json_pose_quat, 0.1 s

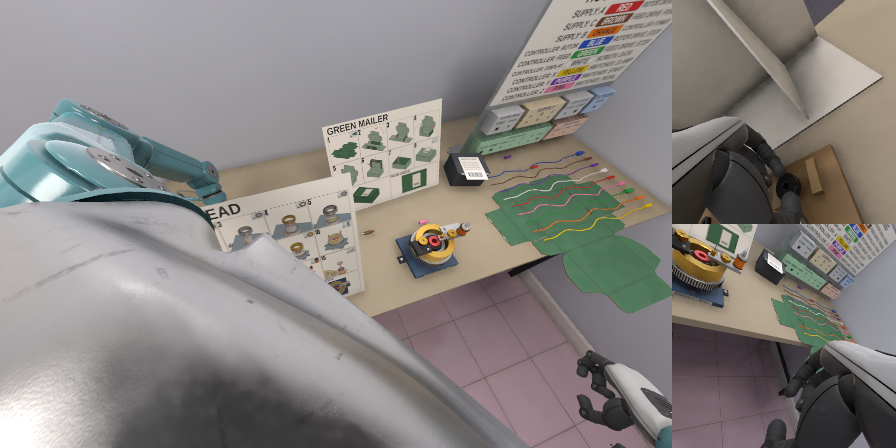R 340 -329 162, 0 0 -100, 98 20 0, 16, tips 16 25 107, 17 69 107, 6 43 74. L 145 529 14, 0 0 -100, 35 94 0, 10, tips 17 -28 107, 18 -63 108, 6 -43 74. Base. Head 39 58. Camera 86 43 674, 41 33 -85, 63 -78 0
{"right": {"position": [0.340, -0.329, 0.162], "rotation": [0.001, 0.633, 0.774, -0.002], "gripper": 0.016, "thumb": [0.016, 0.025, 0.107], "index": [0.017, 0.069, 0.107], "middle": [0.006, 0.043, 0.074]}, "left": {"position": [0.145, 0.529, 0.014], "rotation": [0.002, -0.180, -0.984, -0.002], "gripper": 0.010, "thumb": [0.017, -0.028, 0.107], "index": [0.018, -0.063, 0.108], "middle": [0.006, -0.043, 0.074]}, "base": [0.000, 0.000, 0.000], "head": [0.681, 1.017]}

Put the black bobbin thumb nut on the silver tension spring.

{"right": {"index": [0.018, 0.069, 0.107]}, "left": {"position": [0.145, 0.529, 0.013], "gripper": 0.008, "thumb": [0.017, -0.029, 0.105], "index": [0.018, -0.061, 0.107], "middle": [0.007, -0.043, 0.072]}}
